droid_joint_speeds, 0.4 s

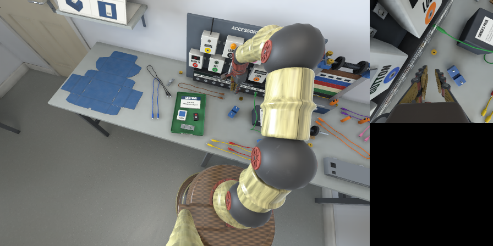R joints 3 22 33 82 -16 39 78, 654 -81 121, 6 -18 -98, -93 -36 0, 22. Torso joints 191. Base. Camera 40 194 910, 43 2 -90, 5 -100 0

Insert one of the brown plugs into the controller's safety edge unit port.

[-0.23, 0.23, -0.03, -0.26, 0.00, 0.27, 1.12, 0.84, 0.000, 0.000, 0.000, 0.000]
